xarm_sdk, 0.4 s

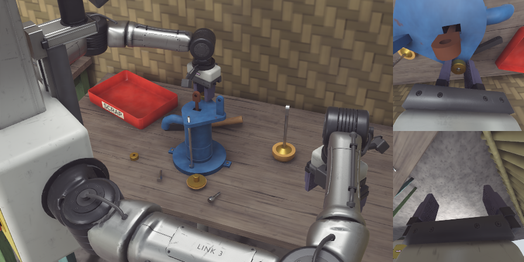R 461 -401 357, 0 0 -100, 0 -100 0, 94. L 619 225 216, 0 0 -100, -20 98 0, 29. Base. Camera -156 -812 1083, 46 64 -62, 80 -60 -4
right.set_servo_cartesian([460.9, -400.6, 356.9, 179.9, 0.0, 0.0])
right.set_gripper_position(850)
left.set_servo_cartesian([618.8, 225.4, 215.6, -180.0, -0.2, -168.5])
left.set_gripper_position(261)
base.move(0.0, 0.0, 0.0)

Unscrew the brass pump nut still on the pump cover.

right.set_servo_cartesian([461.0, -400.6, 357.1, 179.9, 0.0, 0.0])
left.set_servo_cartesian([618.8, 224.9, 215.6, -180.0, -0.2, -114.0])
left.set_gripper_position(171)
